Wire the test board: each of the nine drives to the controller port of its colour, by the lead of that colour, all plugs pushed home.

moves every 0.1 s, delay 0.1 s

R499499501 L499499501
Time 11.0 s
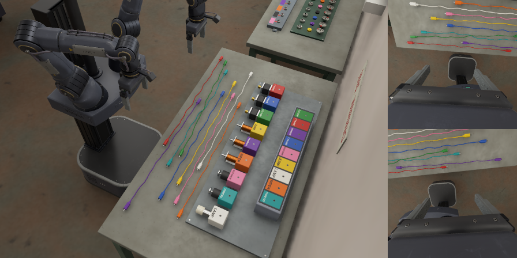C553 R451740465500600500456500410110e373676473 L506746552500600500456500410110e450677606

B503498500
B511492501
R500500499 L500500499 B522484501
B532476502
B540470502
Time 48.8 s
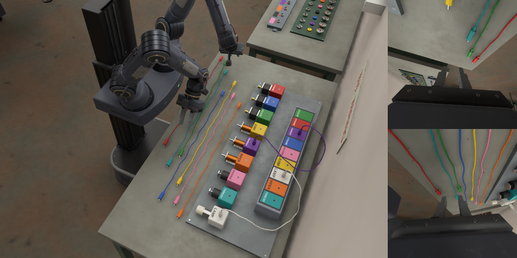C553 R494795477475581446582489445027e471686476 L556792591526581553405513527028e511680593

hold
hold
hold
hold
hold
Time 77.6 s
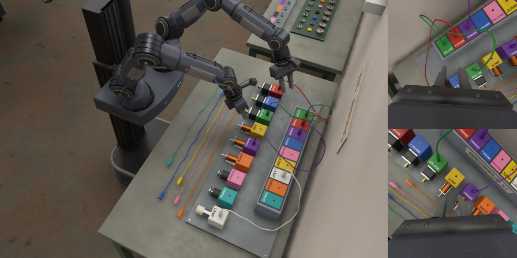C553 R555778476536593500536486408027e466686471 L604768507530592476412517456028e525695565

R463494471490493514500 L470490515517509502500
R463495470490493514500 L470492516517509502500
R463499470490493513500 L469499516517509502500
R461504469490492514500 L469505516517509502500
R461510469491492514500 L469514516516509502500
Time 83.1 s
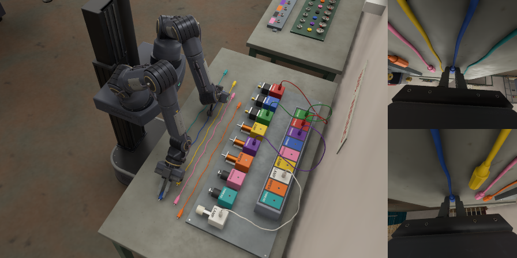C553 R472815401467564431591500458013e476702456 L540815544533564569410500543013e495708529

R503486501501502498500 L503487499497499500500
R506475501502502496500 L504476497495498500500
R509465500504504494500 L506465494493497500500
R512456500505505492500 L508455492491495500500
R513452500505506491500 L509452492490495500500
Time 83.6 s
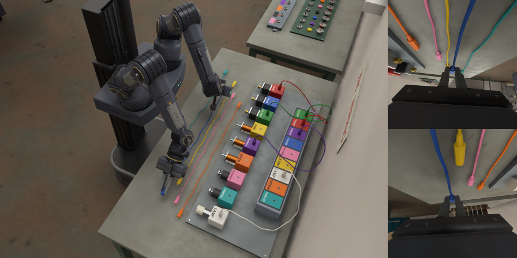C553 R476803401469570436588496453013e467693459 L542803541531570564408504540013e496699536

R516451501505506490500 L510452492489495499500
R518454503506506490500 L511455493488494499500e498475533
R524461506507507489500 L514462496487494500500
R529469510508508487500 L516470501486494500500
R534478514508508487500 L518479505485493500500
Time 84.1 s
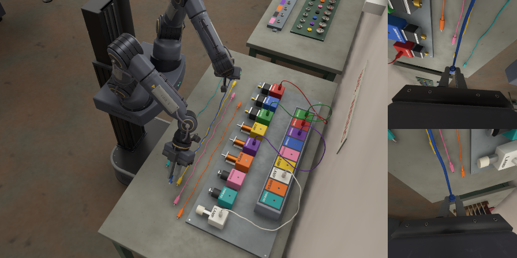C553 R486780403477582448580486442013e449682465 L549780537525583550405512528013e495684555

R537484516508509486500 L519483507484492499500
R540486517508509485500 L520485508483492499500
R540486518509509485500 L519486509483492500500
R539486518509509486500 L519486509484493500500
R540485517509509486500 L520486507483493500500
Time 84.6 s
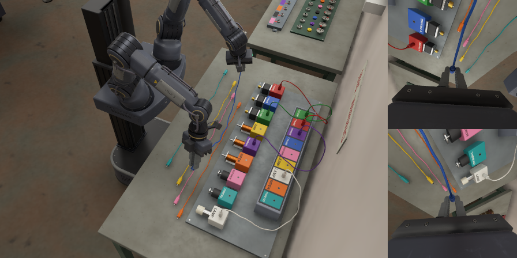C553 R507771412493594466564478426013e449682465 L559771541520594526402519509013e499677573

R540485517508509485500 L520486507483492499500
R541485517508509485500 L520485508483492499500
R540485517509509485500 L519485508484493500500
R541484517509509485500 L520485507483493500500
R542487517508509486500 L519487503484492499500
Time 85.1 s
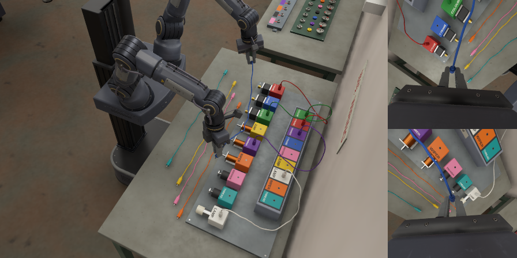C553 R529763421514597481544477413013e453683464 L570764545520598498402519489013e501675588

R544490519508508487500 L518491499485493499500
R545495519507507488500 L517497493487494500500
R549498520506506489500 L516502488488494500500
R552501522505506490500 L514506482489495500500
R552503522505506491500 L513509480489496500500
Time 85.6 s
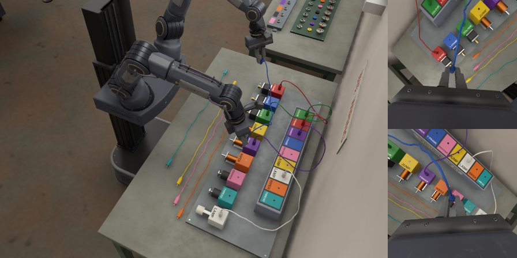C553 R554760431533594491526482405013e462688463 L580762542522595476405515472013e504676594

R552504523505505491500 L513509479489495499500
R552504523505505490500 L513509479490495499500
R552503522505505490500 L513509479490496500500
R553503522505506491500 L513509479490496500500
R552504522505506491500 L513509479490495499500
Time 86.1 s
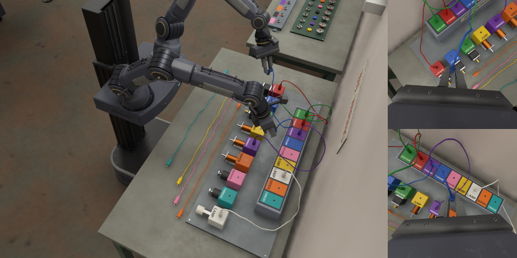C553 R583763444547588497514489402013e479697466 L588767530525589461408509462013e512680590

R550505521505505491500 L513510480490495499500
R541509516504505491500 L511513483491496500500
R534515513504504492500 L510518486492497500500
R523522507503503494500 L508524490493497499500e519515497
R514528502503503495500 L506529493494497499500e521517498
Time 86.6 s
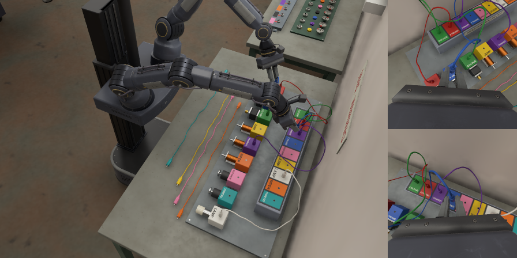C553 R607769454559581499504496400013e494711471 L595775521529581449411503454013e521686588

R507529499502503495500 L503530496495498500500e522517501
R504525499502502496500 L503525498496499500500
R502519499 L502518499497499500500
R500512499501501499500 L501512499
R499503499
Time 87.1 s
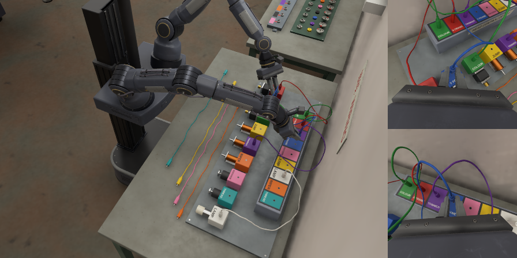C553 R611783453564577500500500400013e498718469 L598789519531577444413500451013e531694589

R498500500
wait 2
L499499500
hold
L498499499
R498499500
hold
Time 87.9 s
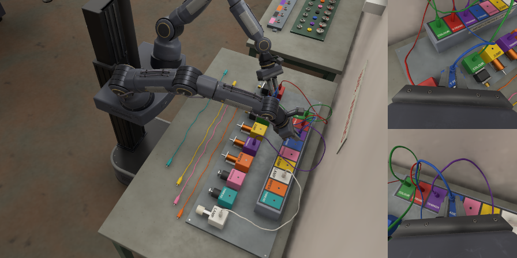C553 R610783453564577500499500400013e498718469 L598790518531577444413500451013e532694589

hold
R499499500
hold
R499503500 L499503500
R499508500499500499500 L499510500500499500500
R499512500 L499513500
R499512500 L499512501
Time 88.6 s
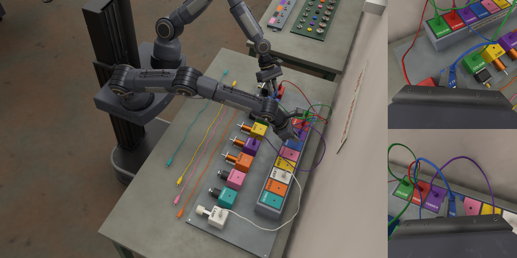C553 R610786453565576499499499400013e498719468 L597793518532577444413500450013e533695589

R499509500 L499509501
R499507501 L499507500
R498506500 L499507500
R499508500 L499509501
R499511500 L499510501500500500500
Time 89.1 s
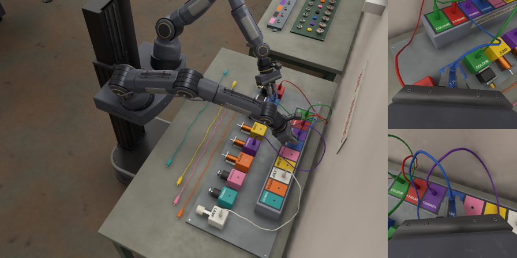C553 R611790453565576499499499400013e499721468 L597797518532576444413500450013e536699590

R499513500 L499510501
R499514500 L499510500
R499514500 L499510500
L499511500
R499515500
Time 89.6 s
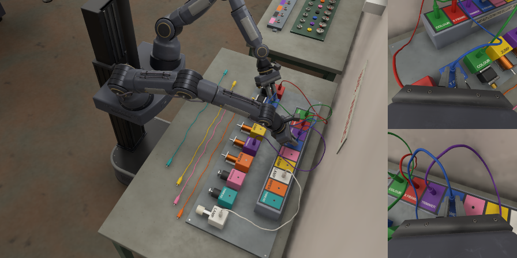C553 R610792453566575499499499400013e499722467 L597799518533575443413501450013e538701591

R499511500 L499509500
R499505500 L498504500
R499501500 L498501501
R499498500 L498498501
hold
R499501500 L498501500
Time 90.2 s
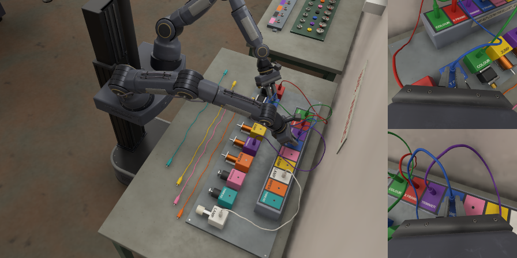C553 R611792453565576499499500400013e499722467 L598799518532576444413500450013e537700590

R499502500 L498503500
R499503500
hold
hold
R499502500500500501515 L498502501500500501515
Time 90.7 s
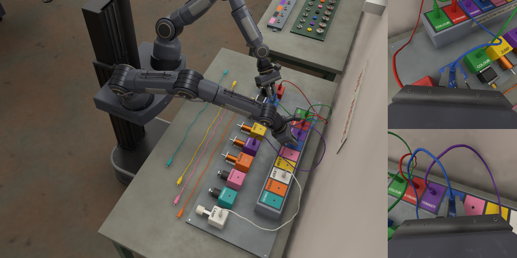C553 R611792453565576499499499400013e499722468 L597799518533576444413500450013e537700590

hold
hold
R498502500500500500500 L499500500
hold
R499499500
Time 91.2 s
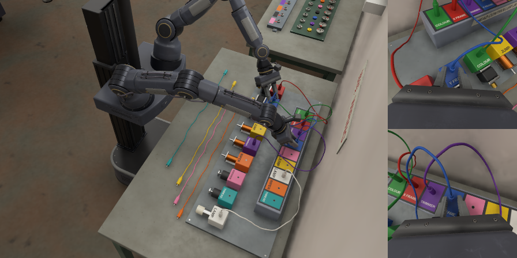C553 R610792453565576499499500400024e499722467 L597799518532576444413499450028e537700591

hold
hold
hold
R497495501 L499495502
R494490501 L497489504
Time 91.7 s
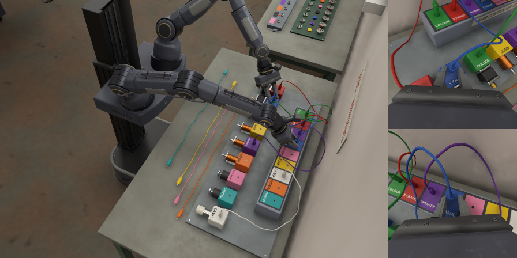C553 R610792453565576499499500400028e499722467 L597799518532576444413499450028e537700590

R490481501 L495481508
R486473500 L493475511501500500500
R481469499499499502500 L491471513502501500500
R477470498498498504497 L489471513504502500497
R472474497496496506500 L487476513507504500500
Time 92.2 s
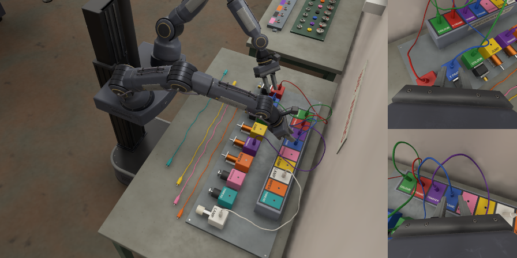C553 R604780452563577499500498400028e493712467 L594787523531577445413501451028e529692593

R468479496495494509500 L486482512511505500500
R465485493493492512500 L486489511514506500500
R462488491492491514500 L486492511516507500500
R461489491492491515500 L485494512517508500500
R460489491491491515500 L485493512517508500500
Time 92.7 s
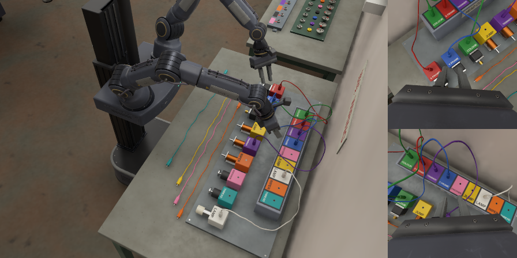C553 R585770448547588496515488402025e484701467 L587780530526589462408510462025e517683587

R461489492491491514500 L485493511517507501500
R460488491491491515500 L485493511517507501500
R460489491491491515500 L485494512517508500500e487497483
R461492491491491515500 L486496512517508500500
R460498490492492515500 L485500512517508500500
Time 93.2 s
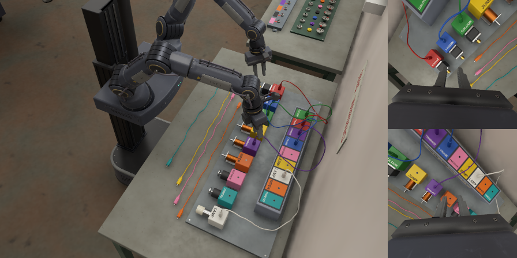C553 R565765443524596486536478409025e476693469 L579776536521597488404518481025e509680580

R460505491492492515500 L485505512516507500500
R459514490491491515500 L484510512517507500500
R459521490491491514500 L485515513517508501500
R459524490491491514500 L486517512516508501500
R458525489491491515500 L485518513517507500500
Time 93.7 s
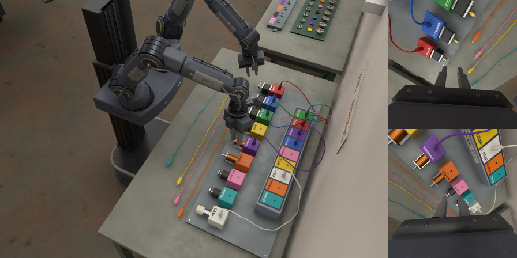C553 R543772437501596472556476421025e471688471 L571781542520597515402520501025e505681571

R459524490492491515500 L485517512517507500500
R458525490491491515500 L485518513517508500500
R458525490491491514500 L485518513517508500500
R459525490491491514500 L485517512516508500500
R459524489491492514500 L485517512516507500500
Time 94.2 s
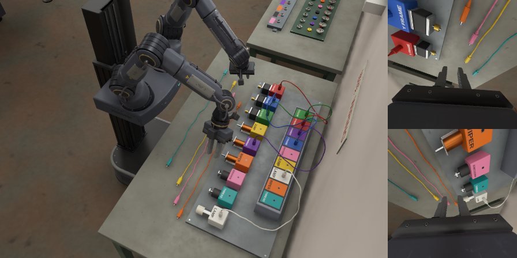C553 R521786430483587455575481436025e470687472 L563791548523588542404516521025e502685557

R460524490491492515500 L486517513517507501500
R460524490491491515500 L486516512517508501500
R461523490492491514500 L486516511516508500500
R464520491492492513500e515511500 L487515510514507500500e488521472
R471517493493494510500 L490511509512505500500
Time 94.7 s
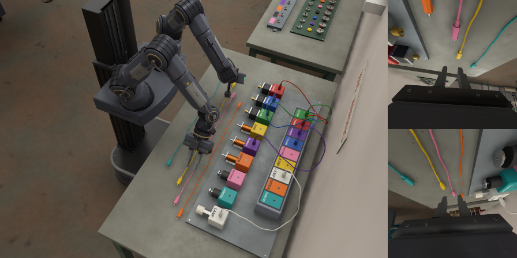C553 R500799424470572437587494452025e476690474 L556800554530572563408505538025e498694542

R478512495495496508500 L492508507509504500500
R486507497497497505500 L495505505506503500500
R494502500 L497502502
hold
hold
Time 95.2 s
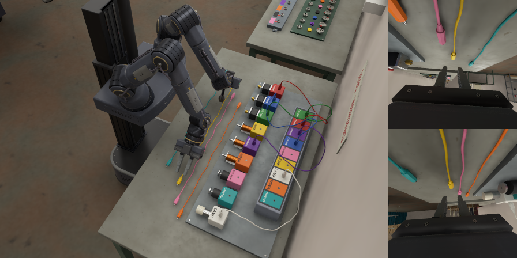C553 R491804421468565431591500458025e481694474 L553804556534564569410500543025e494701534

hold
hold
hold
R500500501 L501500502
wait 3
R499502499 L500503503
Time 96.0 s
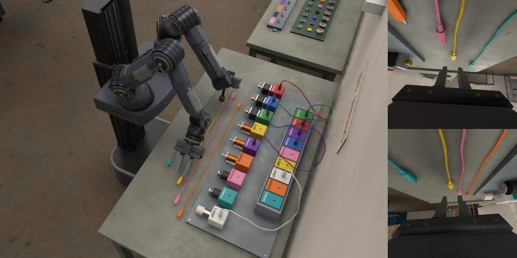C553 R492804421468565431590500457025e481694474 L553804557533564569410500543025e495701534

R497507497500500501500 L501508506
R496513495500499501500 L503514509
R495518494 L505518511
R496518495499499500500 L504518510499500501500
R497515497 L502516507
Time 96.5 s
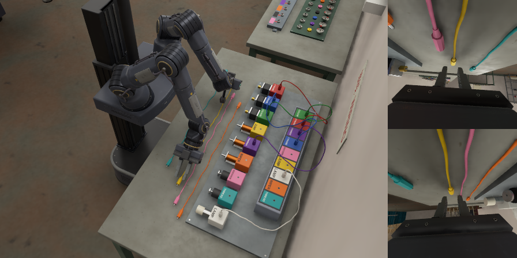C553 R490811419468564431591501458025e485698473 L555811560533564569410500543025e497705532

R498509500 L500511504
R499506501 L500507501
hold
hold
hold
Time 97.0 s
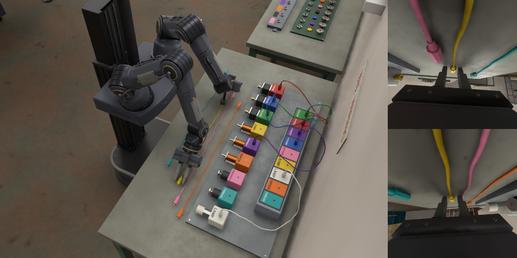C553 R490815418468564430591500459025e489703472 L556815561533565569410500543025e500708530

R499499501500500500475 L499499501500500500475
hold
L499500501
hold
hold
hold
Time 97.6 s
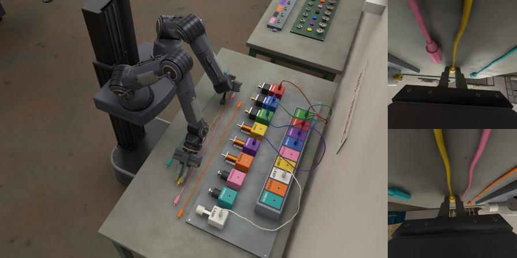C553 R490815418468564430591500459013e489703472 L555815561533564569410500543014e500708530

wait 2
R500493501501501499500 L500494501499499500500
R501486502501502497500 L500486500497499500500
R501475503502503495500 L500475498494498499500
R502464504504504494500 L500464496492496499500
R502454505505505492500 L500454495491495500500
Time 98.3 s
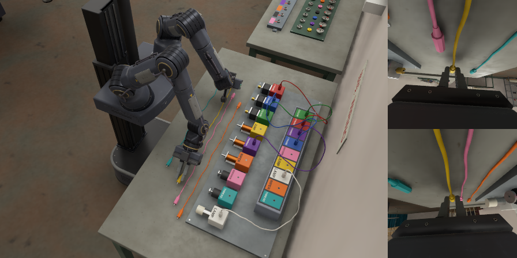C553 R490809418469566432590498456013e483697472 L556809561532567567409502542014e499702534

R503449505506506491500 L501449495490495500500
R505451505506506490500 L501451494489495500500e490467541
R509454503506507489500 L502454492488494500500
R514462500507508489500 L504463490486493500500
R519472498508508488500 L506473489485493499500
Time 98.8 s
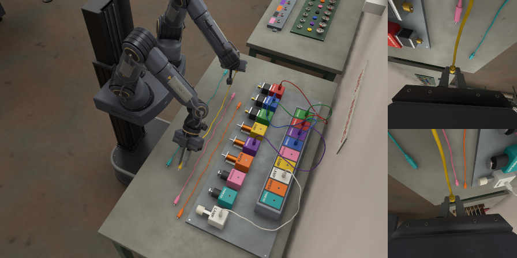C553 R493784421475579444583488446013e457681473 L556784557526580555406510531014e494683556

R523480495508509486500 L507480487485493499500
R526484494508509486500 L507484485484492500500
R528486493508509486500 L507486483483492500500
R529486494509509485500 L508486483483492500500
R528485494509509485500 L508486484483492499500
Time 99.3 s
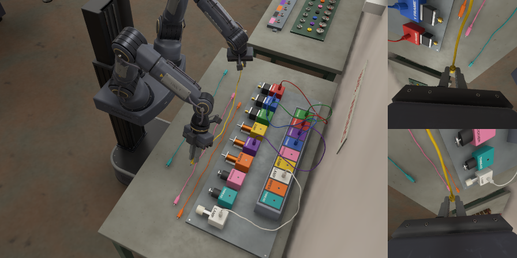C553 R506773418488591461569479430013e452681470 L560773549521592532402518513014e495677571

R528485493508509485500 L508485484483492499500
R528485493508509485500 L507485484483493500500
R529485494509509485500 L508485483483493500500
R528485494509509485500 L508485484483492499500
R529486494508509485500 L508485482483492499500
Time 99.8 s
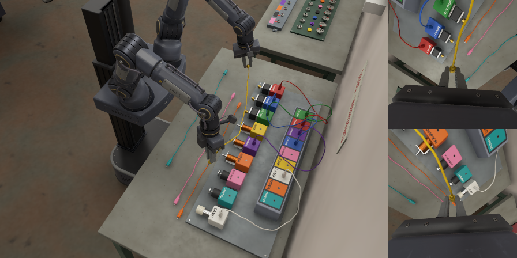C553 R522765414508597478549476416013e453683466 L565765539519598505402520493014e497675580

R534488497508509486500 L507489478484493500500
R539491501508508487500 L507494472485494500500
R545497507507507488500 L506500465486494500500
R550500511506507489500 L505505459487494500500
R553503514506507489500 L504509455488494499500e508507476
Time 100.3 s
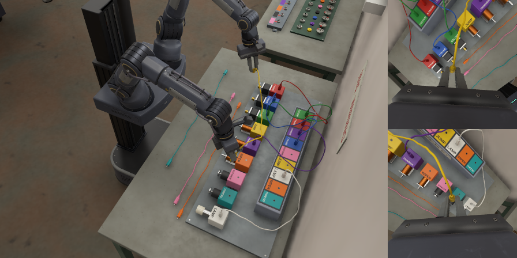C553 R543760414530595490529481406013e460689461 L570761525521595479405516475014e499676582

R555504515506507489500 L504511453488495499500e508509474
R555504516505506490500 L503510452488495499500
R555504516505506490500 L504510453488495500500
R554504516506506490500 L504510455488495500500
R553506515506506489500 L504512456488495499500
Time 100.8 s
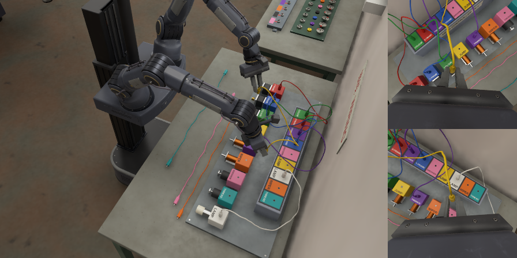C553 R572763422546589496514488402013e476699460 L573767499525589462408510462014e504681569

R546510513505506490500 L504515461489495499500
R537515509504505491500 L504519468490496500500
R525522505503504493500 L504525480492497500500
R515528501503503495500 L504529488494497499500
R508529500503503496500 L504530495495498499500
